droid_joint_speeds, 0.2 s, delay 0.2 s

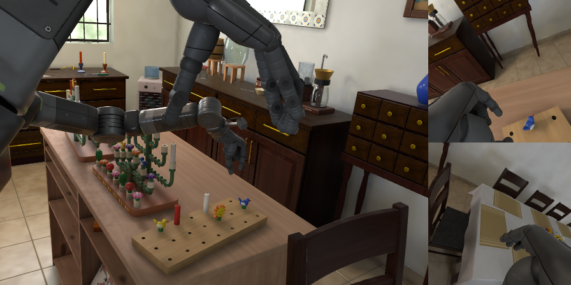R joints 116 54 -62 91 -96 109 -146, 440 -320 534, 0 0 -100, 100 0 0, 96, tips 15 -12 123, 21 106 124, 4 106 125, -13 107 122, -28 104 102. L joints 61 37 -43 69 30 -79 61, 649 370 166, 10 -12 -99, -74 -67 1, 21, tips 15 -22 124, 15 -72 125, 6 -43 74, -10 -40 66, -22 -39 60. Torso joints 375. Base. Camera 352 -688 637, 19 92 -34, 98 -17 8

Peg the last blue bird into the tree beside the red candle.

[0.00, 0.00, 0.00, 0.01, 0.00, 0.00, 0.00, 0.00, 0.000, 0.000, 0.000, 0.000, 0.000, 0.000, 0.000, 0.000, 0.000, 0.000, 0.000, 0.000, 0.000, 0.000, 0.000, -0.03, -0.24, -0.03, -0.47, -0.22, 0.32, 0.20, 0.79, 0.000, 0.000, 0.000, 0.000, 0.000, 0.000, 0.000, 0.000, 0.000, 0.000, 0.000, 0.000, 0.000, 0.000, 0.000, 0.000, 0.000, 0.000, 0.00]
